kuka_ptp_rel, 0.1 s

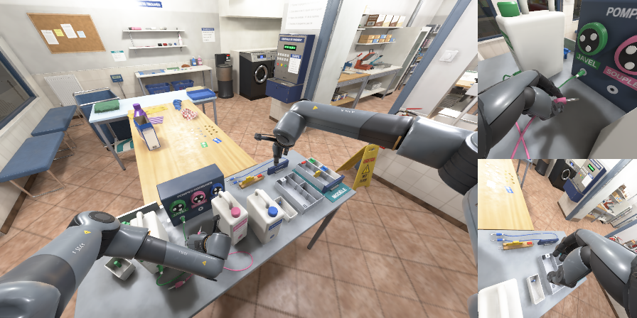R joints 88 57 -83 86 -114 67 -112, 656 -131 1268, 0 -1 -100, 97 -23 0, 34, tips 17 22 124, 26 72 124, 6 72 124, -13 40 67. L joints 50 39 -105 100 27 -95 -149, 465 192 952, 55 4 -83, 21 -97 9, 22, tips 20 -44 121, 26 -70 128, 6 -94 130, -13 -37 59. Torso joints 921. Base. Camera 136 4 1687, 77 3 -63, 4 -100 0

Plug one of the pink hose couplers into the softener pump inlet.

R: GRIP(33.9)
L: PTP_REL {A1 -0.20, A2 1.09, A3 1.36, A4 0.50, A5 0.67, A6 1.82, A7 0.53}
L: GRIP(6.9)
